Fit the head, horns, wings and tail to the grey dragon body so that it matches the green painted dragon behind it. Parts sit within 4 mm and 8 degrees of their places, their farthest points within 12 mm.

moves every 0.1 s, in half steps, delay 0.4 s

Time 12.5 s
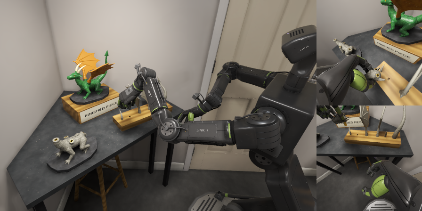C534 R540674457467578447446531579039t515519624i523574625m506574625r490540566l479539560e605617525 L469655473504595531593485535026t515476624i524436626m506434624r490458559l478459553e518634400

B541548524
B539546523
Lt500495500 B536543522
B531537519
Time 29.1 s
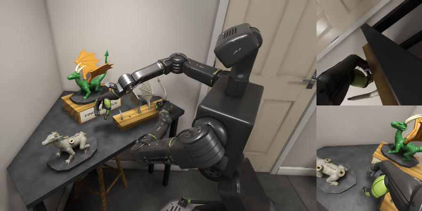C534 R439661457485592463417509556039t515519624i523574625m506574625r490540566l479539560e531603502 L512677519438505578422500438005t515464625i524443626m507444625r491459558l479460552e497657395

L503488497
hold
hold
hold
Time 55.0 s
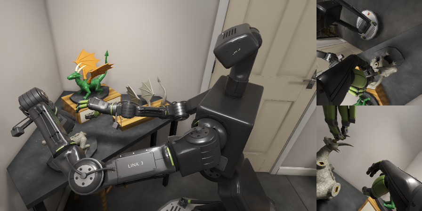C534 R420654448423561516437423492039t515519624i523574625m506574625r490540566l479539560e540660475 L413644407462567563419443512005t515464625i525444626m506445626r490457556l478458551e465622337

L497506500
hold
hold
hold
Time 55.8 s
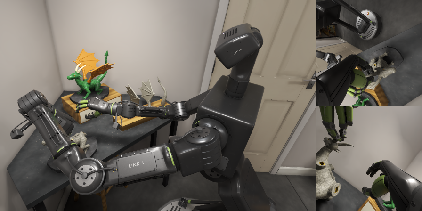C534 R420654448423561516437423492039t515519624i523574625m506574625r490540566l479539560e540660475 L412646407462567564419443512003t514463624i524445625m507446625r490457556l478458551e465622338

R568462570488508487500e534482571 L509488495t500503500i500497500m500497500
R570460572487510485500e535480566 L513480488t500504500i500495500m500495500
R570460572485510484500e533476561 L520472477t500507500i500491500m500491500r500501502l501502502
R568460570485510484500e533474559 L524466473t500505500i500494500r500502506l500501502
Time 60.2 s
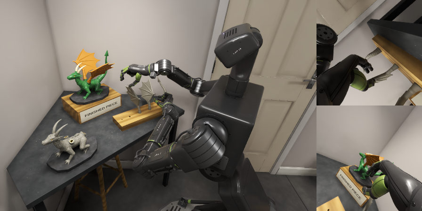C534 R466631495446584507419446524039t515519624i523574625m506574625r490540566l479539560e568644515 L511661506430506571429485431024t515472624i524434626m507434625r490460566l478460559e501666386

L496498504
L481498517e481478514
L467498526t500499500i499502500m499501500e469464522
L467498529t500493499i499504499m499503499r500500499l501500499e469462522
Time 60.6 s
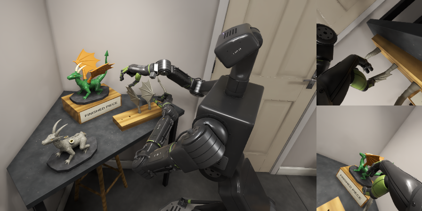C534 R465631494446584507419446524039t515519624i523574625m506574625r490540566l479539560e568645515 L510661506429506571429485431024t515472624i524434626m507434625r490460566l478460559e500666386

L475500523t500499500i500502500m500501500r500499500l501501500e478470520
L488498511t500493498i500504499m500504499r500500499l500500499e488484511
L497498500t500501500i500501500m501500500r500500501l500500501e496494501
Lt500494499i499503499m500503499r500500499l500500499e500498500
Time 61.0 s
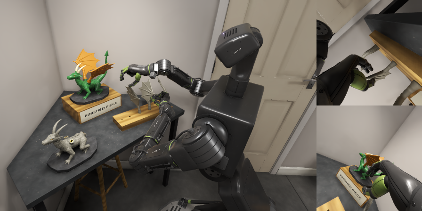C534 R465631494446584507419446524039t515519624i523574625m506574625r490540566l479539560e568644515 L505661511430506571429485431021t515471624i523436625m506435625r490460566l479460559e496660390

Lt500500502i500504501m500503501r500500501l500500501
Lt500499501
Lt500498501i501504500m500503501
Lt500495500i500507499m500505500
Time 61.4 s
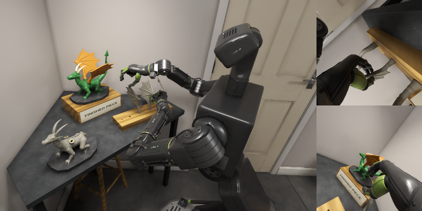C534 R465631494446584507419446524039t515519624i523574625m506574625r490540566l479539560e568644515 L503661513430506571429485431015t515467623i523439625m507437624r490460566l479461559e494658391

Lt500499500i500501500m500505500
Lm500506500
Lt500500499m500505500
Lt500495499i499504499m500501499
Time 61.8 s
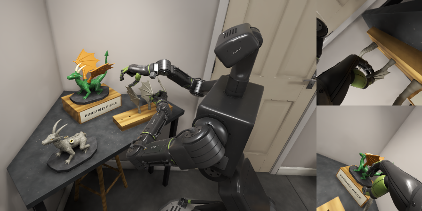C534 R465631494446584507419446524039t515519624i523574625m506574625r490540566l479539560e568644515 L503661513430506571429485431009t515465625i524443626m506441626r490460566l478461560e494658391

Lt501488497i499507498m500502498r500500498l500500499
Lt502482494i498509497m499505496r500500497l501500497
Lt502481493i498510496m499508496
Li498511496r500500497l501499497
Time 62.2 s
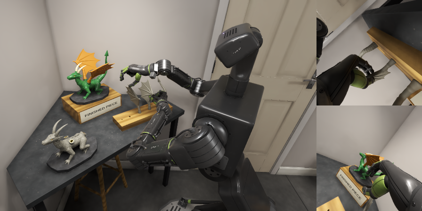C534 R465631494446584507419446524039t515519624i523574625m506574625r490540566l479539560e568644515 L503662513430506571429485431008t515467625i524443626m506446626r490460566l478461560e494658391

Lr500500497
Lr500500497l500500498
Lr500500497l500500498
hold
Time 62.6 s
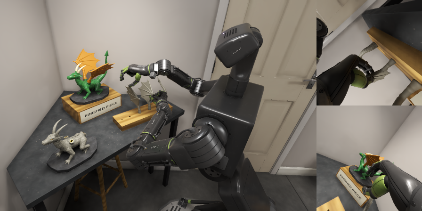C534 R465631494446584507419446524039t515519624i523574625m506574625r490540566l479539560e568644515 L503662513430507571429485431005t515464624i524444626m506446625r490460563l479460557e494658391

Lr500499497l500499498
hold
L502496496
Lr499499498l500499498
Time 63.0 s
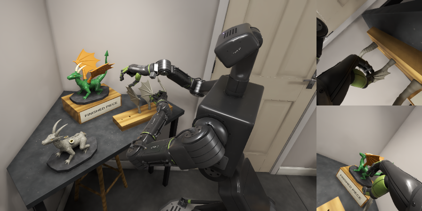C534 R465631494446584507419446524039t515519624i523574625m506574625r490540566l479539560e568644515 L503662513430507571429485431005t515464624i524444626m506446625r490460559l479460554e494658391

hold
hold
L501490499m500507497r500498499
L501482499e487484506
L501476499e478474509
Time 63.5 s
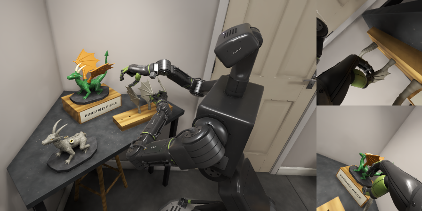C534 R465631494446584507419446524039t515519624i523574625m506574625r490540566l479539560e568644515 L504661513430507571429485431005t515464624i524443626m506446625r490459556l478458551e494658391

L499472499e478472509
L499468499e477468510
L500466494503500500500e473462508
L503464476504500499500e462460494
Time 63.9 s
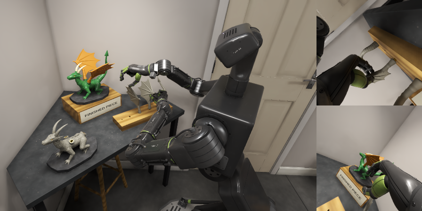C534 R465631494446584507419446524039t515519624i523574625m506574625r490540566l479539560e568645515 L504659513430506571429485431005t515464624i525443626m507446625r490457556l478458551e492655392

L504464456509502498500e465480472
L500480446520506493500t502486495i497510496m499507496e483524442
L496496442529510490500t502488497m499506497e509562423
L495506437532514490500t502486495m499507496
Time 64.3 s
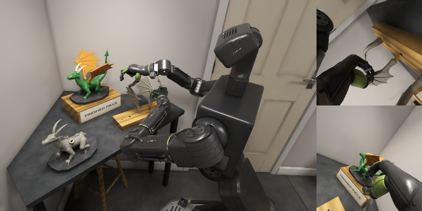C534 R465631494446584507419446524039t515519624i523574625m506574625r490540566l479539560e568644515 L504652511430506571429486431004t515463624i525444626m507445626r490457556l478458551e486647393

L497508433534518493500t502484495i498511496
L497510422531520499500t503483494m499507496
L499512412526522509500
L500510406520524517500
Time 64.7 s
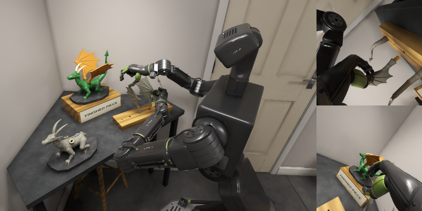C534 R465631494446584507419446524039t515519624i523574625m506574625r490540566l479539560e568645515 L503650500435497576424503435004t515464624i524444626m507446625r490457556l478458551e485657378

L502508407513524523500
R500498497 L502502412505522530500
L502500418502520533500
L497496425498518534500
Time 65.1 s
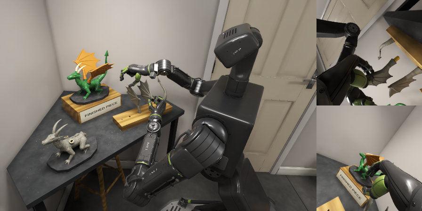C534 R465631494446584507419446524039t515519624i523574625m506574625r490540566l479539560e568645515 L502652482449480583414511450004t515463624i524444626m506446625r490457556l478458551e500673355

L494494430495516534500
L487492437495514534500
L479492441494514532500
L458488441493512528500
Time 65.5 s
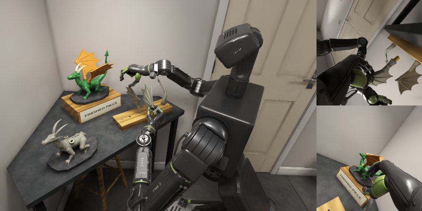C534 R465631494446584507419446524039t515519624i523574625m506574625r490540566l479539560e568645515 L503652465468469590407491464004t515463624i524444626m506446625r490457556l478458551e499671337

L435484442495508521500
L416482451498506513500
L406482463
L397482474
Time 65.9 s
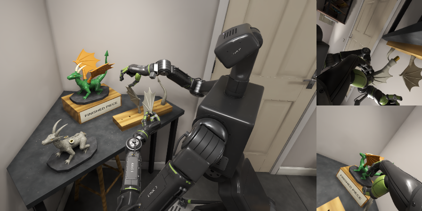C534 R465631494446584507419446524039t515519624i523574625m506574625r490540566l479539560e568645515 L498651452485468593409468474004t515463624i524444626m506446625r490457556l478458551e492661325

L399482480t502486495m500506497
L414484488t502488496i497510496
L434488492t502486496i497511496
L462492496t502487496i498510496m499505497
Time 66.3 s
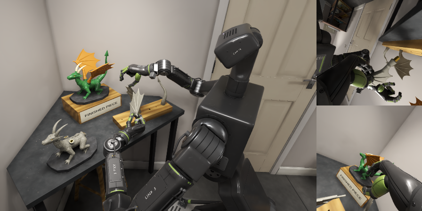C534 R465631494446584507419446524039t515519624i523574625m506574625r490540566l479539560e568645515 L478649444490468594410462477004t515463624i524444626m506446625r490457556l478458551e488655322

Lt502488497i498509497m499505498
L503498500500498500500t502488496
hold
hold
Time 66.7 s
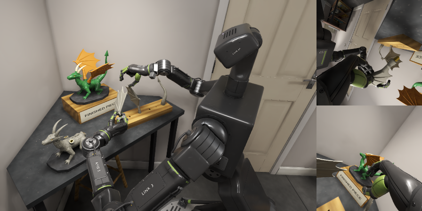C534 R465631494446584507419446524039t515519624i523574625m506574625r490540566l479539560e568645515 L463647442490468594410463478004t515464624i524444626m507446625r490457556l478458551e484653326

hold
hold
hold
L503500503
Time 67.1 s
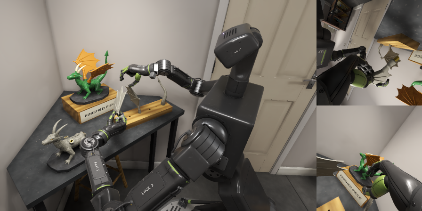C534 R465631494446584507419446524039t515519624i523574625m506574625r490540566l479539560e568645515 L463647442489468594410463477005t515464624i523444626m506445625r490457556l478458551e484653325

hold
L503498500
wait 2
B500503498
B499511494
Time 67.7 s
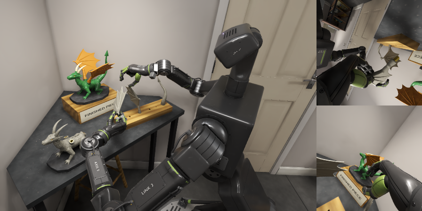C534 R465631494446584507419446524039t515519624i523574625m506574625r490540566l479539560e568645515 L464647442489468594410463477005t515464624i523444626m506445625r490457556l478458551e484653326

B497522487
B496534480
B495544475
B495552470
B494557467
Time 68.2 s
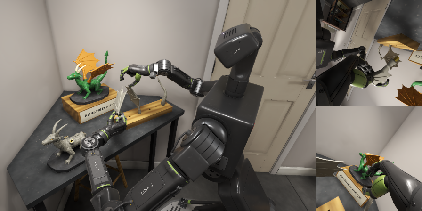C534 R466631494446584507420446525039t515519624i523574625m506574625r490540566l479539560e569645511 L463647442490469595410462478005t515464624i523444626m506445625r490457556l478458551e482653323

B494560465
B494561464
B495559465
B495555468
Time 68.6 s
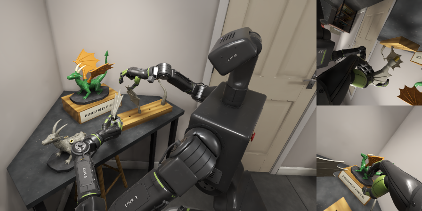C534 R466631483447584512422446531039t515519624i523574625m506574625r490540566l479539560e570645492 L459647431497468595408463485005t515464624i523444626m506445625r490457556l478458551e467653312

B495549471
B496540476
B497530482
B498519489
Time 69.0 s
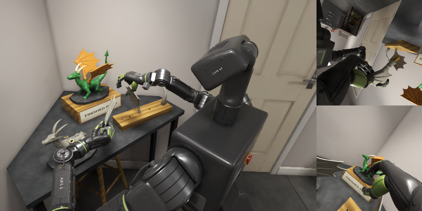C534 R464631470449584518425446539039t515519624i523574625m506574625r490540566l479539560e569645468 L453647420507468595407463495005t515464624i523444626m506445625r490457556l478458551e448653300

B499508495
hold
hold
hold
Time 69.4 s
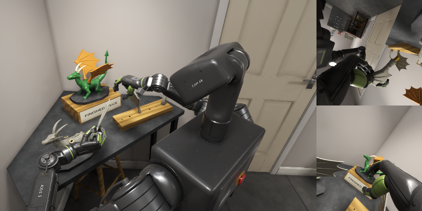C534 R463631462450584521428446544039t515519624i523574625m506574625r490540566l479539560e569645456 L448647413514468594407463501005t515464624i523444626m506445625r490457556l478458551e437653295

hold
hold
hold
hold
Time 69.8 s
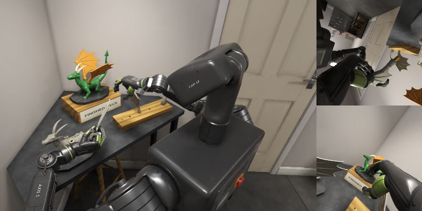C534 R464631463450584521429446545039t515519624i523574625m506574625r490540566l479539560e568645455 L448647413514469594407462502005t515464624i523444626m506445625r490457556l478458551e437653295

hold
R499516490499502501500 L493488493497504505500
R495538480497508503500 L483480483492510509500
R490556471496516504500 L477476477489518515500
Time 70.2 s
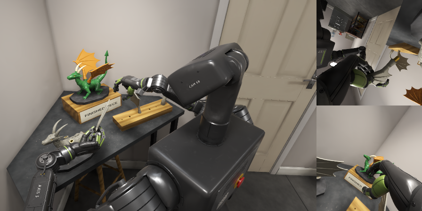C534 R463631462450584521428446545039t515519624i523574625m506574625r490540566l479539560e568645455 L448647413514468594407463501005t515464624i523444626m506445625r490457556l478458551e437653295

R488566468493524507500 L476476479486522518500
R488572465488528508500 L474474480485524519500i498510496
R488572465488530508500 L474476480485524519500
R488572465491530508500 L474478480483524520500t502487496i498511496m499506497
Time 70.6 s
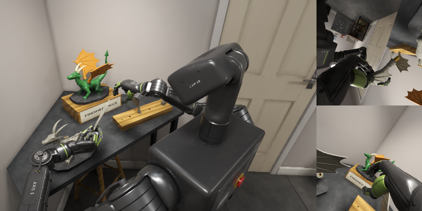C534 R462638459450584522432446550039t515519624i523574625m506574625r490540566l479539560e567650451 L445644410523474594410457510005t515464624i523444626m506445625r490457556l478458551e433648295

R491572465491528508500e479550438 L474480483485524522500t502488496i499509496m500505497
R491570465490528509500e482544438 L470482484485524522500i499510496
R490566468491526508500e481536439 L468490485486522518500t502486495m500506497
R492558473494518505500e486528451 L466508492491514511500t503483495i497510496
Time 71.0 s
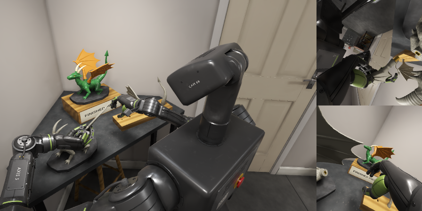C534 R459654452450583526448447567039t515519624i523574625m506574625r490540566l479539560e562664439 L440641406542490590421447531005t515464624i523444626m506446625r490457556l478458551e427639301

R494544478497510503500e493518468 L472524501t503482494i497511496m499507497
R498524489 L486520502499500501500
L499504501500500503500t503483494
R503498500500500500500 Lt503486496i498510496m499506497
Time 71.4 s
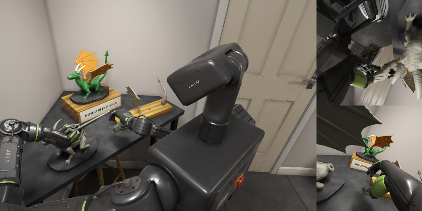C534 R456669445451582530464450578039t515519624i523574625m506574625r490540566l479539560e559672426 L432641403556504583434441547005t515464624i524445625m507446625r490457556l478458551e424632309

Lt503488497i498509497m499505498
hold
hold
R504496502 Lt503487496
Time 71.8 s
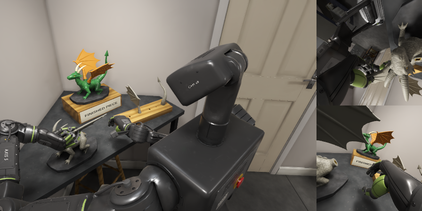C534 R456672443451582530465450579039t515519624i523574625m506574625r490540566l479539560e559673424 L430643403556505582435441548004t515464625i524444626m506446625r490457556l478458551e424632310

R505496503 L504496502
hold
hold
hold
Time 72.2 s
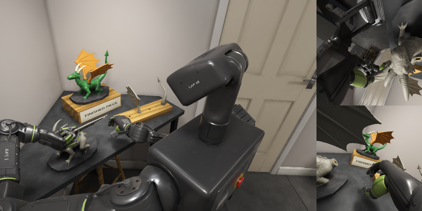C534 R456672444451582530465450579039t515519624i523574625m506574625r490540566l479539560e558673424 L430643403556505583435441548005t515465625i524445626m506446626r490457556l478458551e424632310

L503498500500498497500
L503500500500494494500
L503500500502494493500
L504500499503494495500
L504500499502494493500
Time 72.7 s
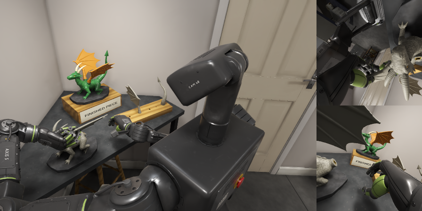C534 R456672444451582530465450579039t515519624i523574625m506574625r490540566l479539560e559673425 L430643403556505583435441548005t515465625i524445626m506446626r490457556l478458551e424632310

L504500499502494493500
hold
hold
hold
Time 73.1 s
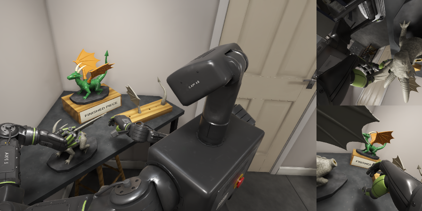C534 R456672444451582530465450579039t515519624i523574625m506574625r490540566l479539560e559673425 L431644403552501585429444544005t515465625i524445626m506446626r490457556l478458551e425634308

L503500500
L503504500501498501500
L501506501
L500506503
L500506503
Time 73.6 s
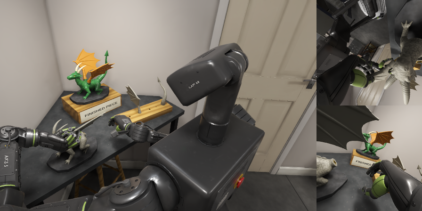C534 R456672444451582530465450579039t515519624i523574625m506574625r490540566l479539560e559673425 L430644403551500586428445542005t515465625i524445626m506446626r490457556l478458551e425635307

L500506503
hold
hold
hold
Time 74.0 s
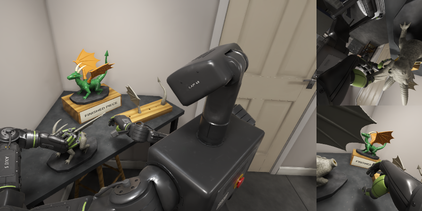C534 R456672444451582530465450579039t515519624i523574625m506574625r490540566l479539560e559673425 L430646404550499587428445541005t515465625i524445626m506446626r490457556l478458551e425635307

L500504503t503486495i497510496m500505497
L497510505499500499500t503485495
L497514505
L496512504t504483494i498511495m500506496
L496512504t505481493i498512495m500507496
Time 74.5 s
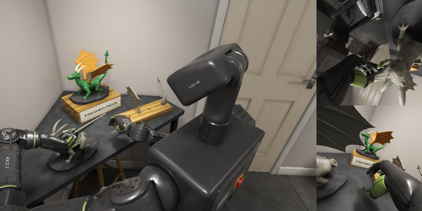C534 R456672444451582530465450579039t515519624i523574625m506574625r490540566l479539560e559673425 L430646404550499587428445541005t515465625i524445626m506446626r490457556l478458551e425636308

L497510505t505479493m499508496
L498508504i497512495
hold
Lt507480492
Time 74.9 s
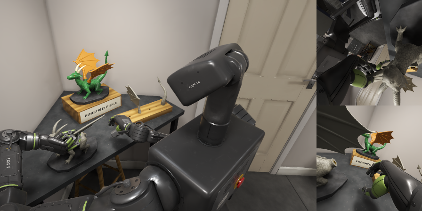C534 R456672444451582530465450579039t515519624i523574625m506574625r490540566l479539560e559673425 L428649405550500587427445542004t514464625i523445625m506446625r490457556l478458551e426636310

hold
hold
L501502499
L504500499t506485495i499509496m500506497
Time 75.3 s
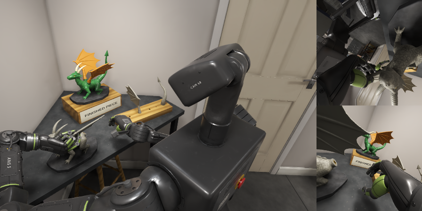C534 R456672444451582530465450579039t515519624i523574625m506574625r490540566l479539560e559673425 L428650405550499586427445542004t513464624i522445625m505446625r490457556l478458551e426636311

L504498499t502495499i500503499m500502499
Lt499501500i500499500m500499500
Lt500503500i500497500m500497500
Lt500505500i500495500m500495500
L503498500t502507500i500491500m500490500r500502504l500502504
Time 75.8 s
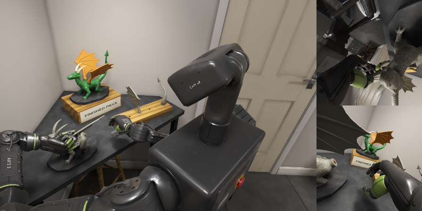C534 R456672444451582530465450579039t515519624i523574625m506574625r490540566l479539560e559673425 L429650405550500587428445542005t513465624i523445625m506446625r490457556l478458551e426636310

Lt502504500i500493500m500492500l500501503
Lr500502507l501502506
R503498497 L503496497t501499500i501499500m501499500r500500504l500500503
R508494488495498497500 L498496489r500500502l500500503
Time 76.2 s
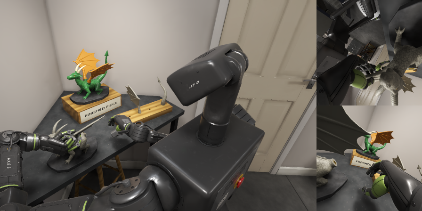C534 R456672444451582530465450579039t515519624i523574625m506574625r490540566l479539560e559673425 L429650405550500587427445542016t513470625i523439625m506440625r490457556l478459552e426636310

R513490472490496495500 L491498478501500501500r500500502l500500502
R519486461486492491500 L486498469
R521484454484490488500 L482498459t500501500i500499500m500499500r500500502
R519484459485492489500 L485496447r500500502l501500501
